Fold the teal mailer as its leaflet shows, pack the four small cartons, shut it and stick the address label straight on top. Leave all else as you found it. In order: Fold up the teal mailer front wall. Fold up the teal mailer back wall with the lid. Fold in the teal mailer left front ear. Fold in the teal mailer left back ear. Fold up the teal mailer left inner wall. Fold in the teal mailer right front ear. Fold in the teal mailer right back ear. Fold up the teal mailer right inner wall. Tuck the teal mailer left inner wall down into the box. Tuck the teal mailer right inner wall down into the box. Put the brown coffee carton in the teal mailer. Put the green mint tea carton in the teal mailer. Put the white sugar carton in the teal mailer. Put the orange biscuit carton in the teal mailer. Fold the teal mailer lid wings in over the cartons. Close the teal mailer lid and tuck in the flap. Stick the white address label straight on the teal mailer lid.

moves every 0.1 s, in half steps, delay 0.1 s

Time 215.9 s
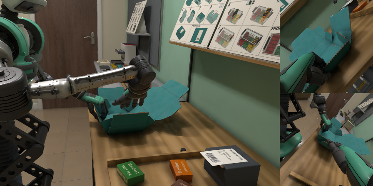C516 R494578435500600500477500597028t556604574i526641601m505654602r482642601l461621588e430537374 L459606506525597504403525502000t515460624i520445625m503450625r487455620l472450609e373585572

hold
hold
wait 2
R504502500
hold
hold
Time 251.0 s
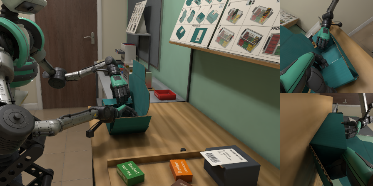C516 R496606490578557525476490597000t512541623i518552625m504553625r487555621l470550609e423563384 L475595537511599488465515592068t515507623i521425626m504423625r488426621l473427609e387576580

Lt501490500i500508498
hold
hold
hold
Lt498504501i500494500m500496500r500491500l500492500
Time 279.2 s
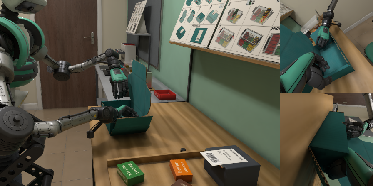C516 R496606490580555525476490597000t512541622i519553625m504554625r488555622l472551608e422565384 L472587541501600499462501592021t515471624i521435625m504435625r487434621l473433609e391567588

hold
L498502502500504500500
L491504507500510500500
Ri501483492m500492496l502502500 L487506511500512500500
L486506512500512500500
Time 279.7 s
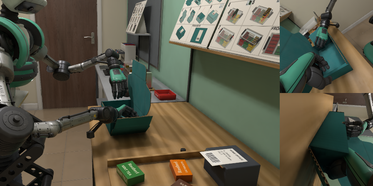C516 R496606490580555525476490597000t513541622i519553625m505554625r488555622l472551608e422565384 L471588542502600499466501594021t515471624i521435625m504435625r487434621l473433609e390567589

L491510509500510500500
Rt504525488i503485494 L497516506
L500520500
L500518500
Ri498481490l501502501 L500518500
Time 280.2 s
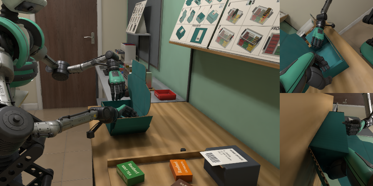C516 R496606490580554525476490597000t513541622i522553626m505554625r488555622l473553608e422565384 L469591543502600499471502596020t515471624i521436625m504436624r487434621l473433609e389568589

L500524502502500502500
L500524502i500499501m500498502
Rl501499500 L500524504m500497503
Li500498502m500496504
Li500497501m499495504
Li500496501m499494505
L499526506i500496501m499493505
L499532506i500495502
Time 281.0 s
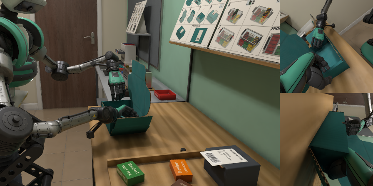C516 R496606490580554525477490597000t513541623i521552625m505553625r488555622l473554609e422565385 L470591542503600498471503596018t515471624i521437625m504438623r487434621l473433609e388568589

L501534506m500492506
L499536506m500491507
L499536508i500501499
R502510500 Li500503499m499488508
R504502502500500500500 L504502502500500500500m499487508
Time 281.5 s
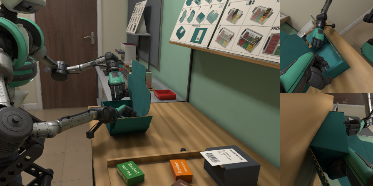C516 R496606490580554525477490597000t513541623i521552625m505553625r488555622l473554609e422565385 L470592542504600498471503596019t515471624i521433626m504440622r487434621l473433609e388568589

Lm499486509
Lm499485507
Lm500499500
Lm500506496
Lm501508496
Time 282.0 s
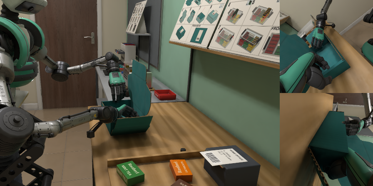C516 R496605490580555525477490597000t513541623i521552625m505553625r488555622l473553609e422565385 L470592542504600498471503596025t515471624i521435626m504428630r487434621l473433609e388569589

Lt500501500i500500499m500505496r500499500l500499500
L507504495502490504500t500502500i500498499m500501498r500498500l500498500
L514506486505478509500
L514518486503480506500
L507530493502490502500
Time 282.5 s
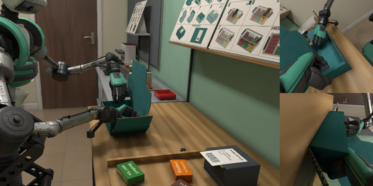C516 R496605490580555525477490597000t513541623i521552625m505553625r488555622l473553609e422565385 L472593541500600500462500593024t515473624i521433625m504433625r487433621l473431609e389569588

L502528498
L500514500
hold
hold
Rt502522490i498485493m500493497 Lt500499500m500501500r500501500l500501500
Rt501510497i499494498m500497499r500499500 Lt500496500i500503500m500504500r500504500l500505500
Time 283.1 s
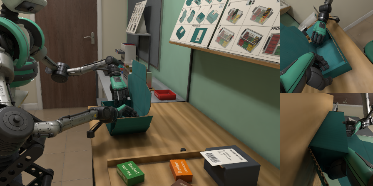C516 R496605490580555525477490597000t513541623i521552625m505553625r488555622l473553609e422565385 L472597540500600500460500592025t515473624i521433625m504433625r487432621l473431609e389570587

Rt500499500i501500500m500501500r500501500l500501500
Rt501499500i503501500 Lt500496500m500504500r500504500l500505500
Rt501499500i501502500m500502500r500502500l500502500 Lt500496500i500503500m500504500r500504500l500505500
Rt500498500i501502500m500502500r500503500l500502500 Li500503500m500504500r500504500l500505500
Rt500496500i501505500m500505500r500505500l500505500 Lt500497500m500504500r500504500l500505500
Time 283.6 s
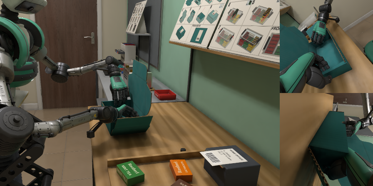C516 R496605490580555525477490597001t513538623i521554625m504555626r488556622l472555609e422565385 L472597540500600500460500592016t515468624i521436625m504438625r487437621l473437609e389570587

Rt501488501i500511500m500511500r500508499l500510500 Lt500496500i500503500m500504500r500505500l500505500
Rt503485501i500512500m500511500r500508500l500510500 Li500503500m500504500r500505500l499500500
Rt502489501r500508500l500508500 Lt500501500m500505500r500499500l500499500
Rt501496500i500504500l501507500 Li500503501m500499500r500499500
Rt500501500 Li500503501m500499500
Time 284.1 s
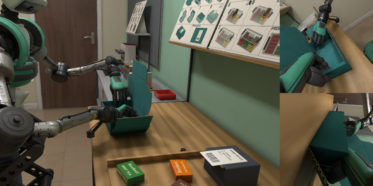C516 R496606490580555524477490597025t514526624i521565625m504566626r488565621l472565609e422565385 L472597540500600500461500592010t515466625i521440625m504443625r487442622l472440609e389570587

Rt500502500 Li500504500
Rl500501500 Li500507500
Lt500497499i500505499m500502499r500501500l500501500
Lt501485496i499508497m501505498r501503499
Lt503475490i499513493m501508497r501504499l500502499
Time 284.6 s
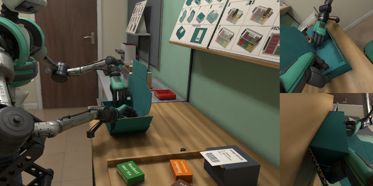C516 R496606490580555524477490597027t515526624i521568625m504568626r488569622l473570609e422565385 L472597540500600500460500592009t515467624i521445627m504442626r487440622l473440609e389570587

Lt504470487i499516492m501508496r501505498
R500502500500500500500 Lm500508496l500502499
R502502500497500510500 Li498516492m500509496l500501500
R504498500493498521500
R506496501492498529500 Li498516493
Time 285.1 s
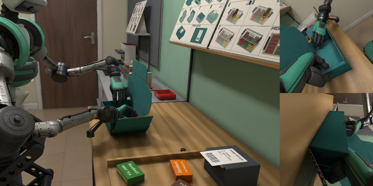C516 R496606490578557524477491597027t515526624i521568625m504568626r488569622l473570609e423564385 L472597540500600500461500592004t515464624i521446625m504444625r488442621l473441609e389570587

R504492500492498533500 Lr500503499
R494476497490498533500
R487454494490500533500 Li502518492l500501500
R481442494490500533500 L500502500
R480438496490500533500 L500504500
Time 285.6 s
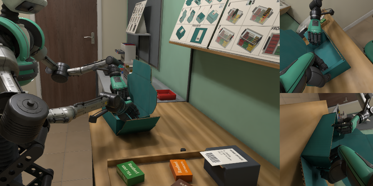C516 R495602490559578519478493597027t515526624i521568625m504568626r488569622l473570609e433555385 L472597540500600500461500592004t514463623i517445625m504444625r488443621l473441609e389570587

R480438496490500533500 L500506500
R480440496490500533500
R488458499493500523500
R496482500
R500498500
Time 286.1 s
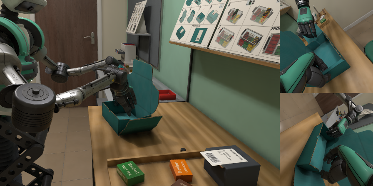C516 R490589488538592512480496598027t515526624i521568625m504568626r488569622l473570609e438550387 L472598540501600500460500592004t514463623i517445625m504444625r488444621l473442609e389570587

L498504500
R500498498t500498500i500502500m500502499r500501500l500502500
R505474476497500508500t500492500i500508500m500508499r500507500l500508500
R512442449494500517500t500487500i500513500m500513500r500511500l500510500 Lt504472487i503519491r500501500
R519422428493498521500t500483500i500516500m500516500r500512500l500516500
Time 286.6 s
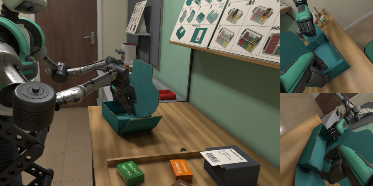C516 R490585485533594510480496598036t515522624i521572625m504572625r488572622l473575609e439549386 L472598540501600500460500592004t514463623i517445625m504444625r488444621l473442609e389570587

R520426420493498523500t500482500i500517500m500517500r500515500l500514499
R525450410493498523500t500482500i500518500m500518500r500518500l500514497 Li499517493
R532476403491500523500t501483500i500515500m500518500r500521500l500512495
R536498398491500525500t501486499i500515499m500516500r500518500l500512495
R541508396491500525500t501490499l500509495 Li501519492r500502499
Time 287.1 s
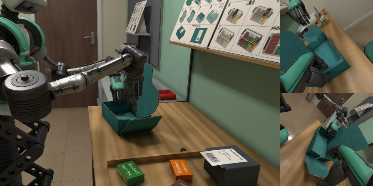C516 R496572462513599504479499598090t515494625i521599625m504599625r488599622l472597606e438541382 L472598540501600500460500592004t515463623i518444626m504444625r488444621l473442609e388570587

R541514396494498519500t500495499l500505498e506488501
R538514400494498515500l500503499e502486498
R525510428
R512504469
hold
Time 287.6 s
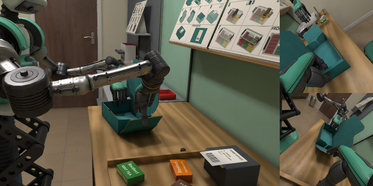C516 R504575440500600500478500598096t515488623i521606624m504607625r488607622l472603603e439538382 L472598540500600500460500592004t515463623i518445626m504444625r487444621l473442609e388570587

hold
Rl499502499
hold
hold
hold
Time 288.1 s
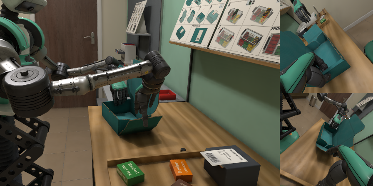C516 R504576440500600499478501598096t515488623i521606624m504607625r488607622l472604602e439538382 L472598540500600500460500592004t515463623i518445626m504444625r487444621l473442609e389570587

hold
hold
hold
hold
Lt502472487r500501500
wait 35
R527530513500494500500 L500508500
R555560525500486500500
R570576535500482502500 L500510500
R567570532500484500500
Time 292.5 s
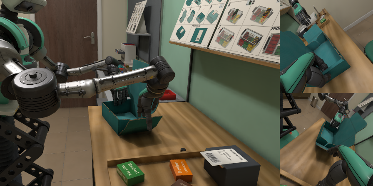C516 R509581442500600500474500597096t515488623i521606624m504607625r488607622l472605602e444541388 L472598540501600500460500592004t514463623i518445626m504444625r487444621l473442609e388570587

R542546521498490498500
R515518506498496498500
hold
hold
hold
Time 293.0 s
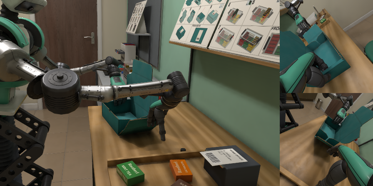C516 R518591446499600499467500594096t515488623i521606624m504607625r488607622l472605602e451543401 L472598540501600500460500592004t514463623i518445626m504444625r487444621l473442609e388570587

R496490514t500510501i500491501m500495500r500495500l500496502
R489480529
R483474542t500509501i500492501m500495500
R478474550t500507500i500494500m500495500r500497499 Lt504473488r500502499
R475476557t500507500i500494500m500495500r500496500
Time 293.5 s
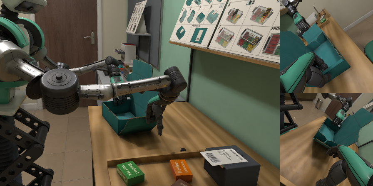C516 R516588451500600499467501594087t515497624i521597625m504602625r488602622l472601604e451543400 L472598540501600500460500592004t514463623i518445626m504444625r487444621l473442609e388570587

R473480561t500506500m500495500r500496500
R472486563t500507500i500495500m500495500r500495500l500504498e502500504
R472492565t500507500i500494500m500495500
R472496563t500507500i500494500m500495500r500496500
R470500563t500505500i500494500m500495500r499495500
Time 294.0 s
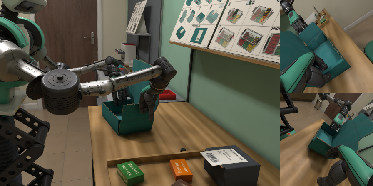C516 R509583465500600499467501594071t515506624i521589625m504594625r488596622l472603603e451543401 L472598540501600500460500592004t515463623i518445626m504444625r487444621l473442609e388570587

R473502559t500505500i500494500m500495500
R475504557i500495500m500495500r500495500
R478508554t500503500i500495500m500495500r500495500
R480512548t500503500i500495500m500495500r500495500
R481518542i500495500m500495500r500495500
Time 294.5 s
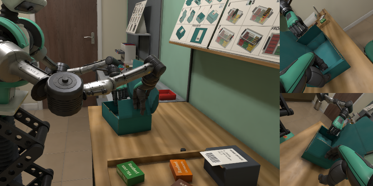C516 R501584481500600499467501594053t515514624i521580625m504584625r487589622l472605602e452546405 L472598540501600500460500592004t515463623i518445625m504444625r487444621l473442609e388570587

R483526538t500503500i500495500m500495500r500495500
R486534531i500495500m500496500r500495500
R489538523t500502500i500496500m500496500r500495500
R494540513502500502500t500502500i500497500m500496500r500495500e496510504
R497540508506500503500t500503500i500497500m500496500r500495500
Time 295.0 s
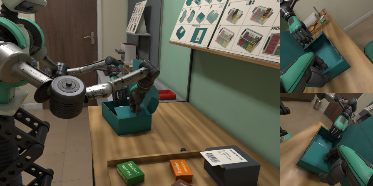C516 R497590490500600500467500594040t515517624i521570625m504575625r487581622l472605602e452550409 L472598540501600500460500592004t515463623i518445626m504444625r487444621l473442609e388570587

R500542502i500497500m500496500r500495500
R500542500t500503500i500498501m500496501r500495500 Lt502472487m500507496r500501500
R502542498t500503500i500497500r500495500
R502542496i500497500m500503501r500495500
R505538495498500500500t500503500i500501500r500495500
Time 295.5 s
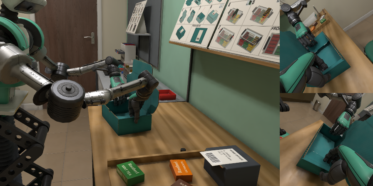C516 R496599492499600503467497594031t515521624i521566625m504569625r488573622l472605602e451553410 L472598540501600500460500592004t514463623i518445626m503444624r487444621l473442609e388570587

R505532495496500500500t500503500r500495500
R505526493494500497500r500495500
R505520493494500497500t500503500r500499500 Lt503473488m501506498r500502499
R503514492t500503500r500501500
R505508493r500501500
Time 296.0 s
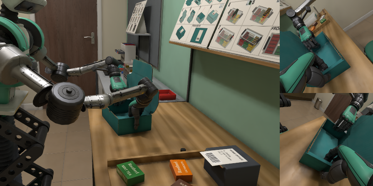C516 R497606491500600500466500594030t515524624i521567625m504571625r488568622l472605602e450555411 L472598540501600500460500592004t514463623i518445626m503444624r487444621l473442609e388570587

R505504493t499503500
R505504493502500502500i500499500
R505504493504500502500t500503500i500499500
R505504491506502503500t500503500r500499500
R505504491508502503500m500501500 Lt502473488m501507497
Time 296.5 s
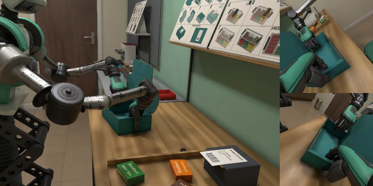C516 R497607490499600502466498594027t515528624i521569626m504572625r487571622l472605602e450555410 L472598540501600500460500592004t514463623i518445626m503444625r486444621l473442609e388570587

R507502491511500505500t500502500
R507502491515500508500t500502500r500498499
R507500491519502510500
R505498491523502511500t500502500r500498499
R505496493525500511500r500498499
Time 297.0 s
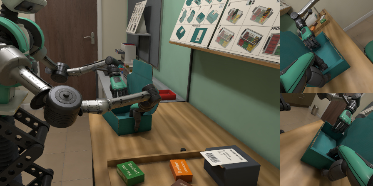C516 R498607489493599513467485593025t515532624i521571626m504573625r487573622l472605602e448557410 L472598540501600500460500592004t514463623i518445626m503444625r486444621l473442609e388570587

R505496495517500508500
Rt500502500r500499500
hold
Rt500498500r500499500
Rt500508499i500493499m500493500r500493499l501494503
Rt502517497i501494501m499492500r499493501l499489505
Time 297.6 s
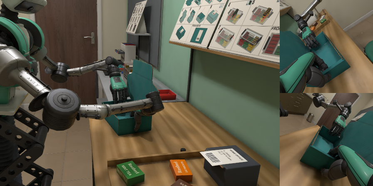C516 R498606489488596525468473591024t515533625i521570626m504573625r487574622l472605602e447559410 L472598540501600500460500592004t514463623i518445626m503444625r486444621l473442609e388570587

Rm500488496l497488506
Rm500488495l497488505
Rt502514496l498488504
Ri500495499l498488503
Rm500489496l499488502
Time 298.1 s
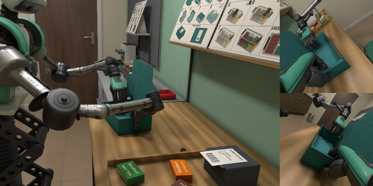C516 R498606489488596525468473591020t515535626i522569628m504570625r486572624l469588610e447559410 L472598540501600500460500592004t514463623i518445626m503444625r486444621l473442609e388570587

Rl499488502
Rl500488501
Rt502515496i499495499l502488500
Rl503489500
Rl503489499
